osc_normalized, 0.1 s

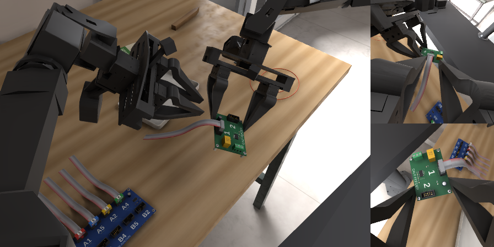R 354 16 137, -24 60 -76, 63 69 35, 54. L 371 83 202, -49 -63 -60, -77 64 -3, 22. Camera 136 309 530, 49 -44 -75, -64 -77 3

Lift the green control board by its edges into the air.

[-0.003, -0.001, -0.001, 0.000, 0.000, 0.000, -0.33, -0.001, -0.002, -0.003, 0.000, 0.000, 0.000, 0.33]
